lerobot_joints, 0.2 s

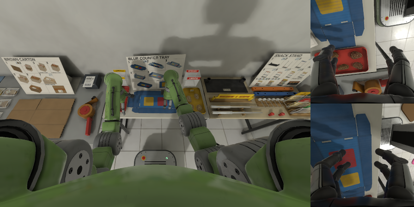R joints -12 4 51 35 49 -128 -117, 497 -89 68, -21 2 -98, -97 8 21, 71, tips 18 -47 147, 18 40 147, -18 40 147, -18 -40 147. L joints 3 -17 58 66 51 -136 38, 471 218 118, -1 0 -100, -98 18 1, 126, tips 18 74 147, 18 -74 147, -18 -74 147, -18 74 147. Torso joints 775. Base. Head 0 62. Camera 99 1 822, 47 0 -88, 0 -100 0
{"right_j1.pos": -12.4, "right_j2.pos": 4.4, "right_j3.pos": 51.1, "right_j4.pos": 35.3, "right_j5.pos": 49.5, "right_j6.pos": -127.7, "right_j7.pos": -116.6, "right_grip.pos": 56, "right_thumb_x.pos": 18.4, "right_thumb_y.pos": -47.1, "right_thumb_z.pos": 147.1, "right_index_x.pos": 18.4, "right_index_y.pos": 39.6, "right_index_z.pos": 146.9, "right_middle_x.pos": -18.4, "right_middle_y.pos": 39.7, "right_middle_z.pos": 146.9, "right_ring_x.pos": -18.4, "right_ring_y.pos": -39.7, "right_ring_z.pos": 146.9, "left_j1.pos": 2.9, "left_j2.pos": -17.3, "left_j3.pos": 58.4, "left_j4.pos": 65.7, "left_j5.pos": 51.1, "left_j6.pos": -136.4, "left_j7.pos": 38.0, "left_grip.pos": 100, "left_thumb_x.pos": 18.4, "left_thumb_y.pos": 74.0, "left_thumb_z.pos": 146.6, "left_index_x.pos": 18.4, "left_index_y.pos": -74.1, "left_index_z.pos": 146.5, "left_middle_x.pos": -18.4, "left_middle_y.pos": -74.1, "left_middle_z.pos": 146.5, "left_ring_x.pos": -18.4, "left_ring_y.pos": 74.1, "left_ring_z.pos": 146.5, "t1.pos": 774.9, "forward.pos": 0.0, "left.pos": 0.0, "turn_left.pos": 0.0, "pan.pos": 0.1, "tilt.pos": 61.8}

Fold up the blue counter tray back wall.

{"right_j1.pos": -12.3, "right_j2.pos": 7.4, "right_j3.pos": 47.7, "right_j4.pos": 34.9, "right_j5.pos": 47.6, "right_j6.pos": -126.6, "right_j7.pos": -122.3, "right_grip.pos": 57, "right_thumb_x.pos": 18.4, "right_thumb_y.pos": -43.5, "right_thumb_z.pos": 147.0, "right_index_x.pos": 18.4, "right_index_y.pos": 44.2, "right_index_z.pos": 146.7, "right_middle_x.pos": -18.4, "right_middle_y.pos": 44.3, "right_middle_z.pos": 146.7, "right_ring_x.pos": -18.4, "right_ring_y.pos": -44.3, "right_ring_z.pos": 146.7, "left_j1.pos": -2.4, "left_j2.pos": -11.1, "left_j3.pos": 49.8, "left_j4.pos": 65.3, "left_j5.pos": 47.5, "left_j6.pos": -130.5, "left_j7.pos": 18.8, "left_grip.pos": 100, "left_thumb_x.pos": 18.4, "left_thumb_y.pos": 74.0, "left_thumb_z.pos": 146.6, "left_index_x.pos": 18.4, "left_index_y.pos": -74.1, "left_index_z.pos": 146.5, "left_middle_x.pos": -18.4, "left_middle_y.pos": -74.1, "left_middle_z.pos": 146.5, "left_ring_x.pos": -18.4, "left_ring_y.pos": 74.1, "left_ring_z.pos": 146.5, "t1.pos": 774.9, "forward.pos": -0.1, "left.pos": 0.0, "turn_left.pos": 0.0, "pan.pos": 0.1, "tilt.pos": 61.8}
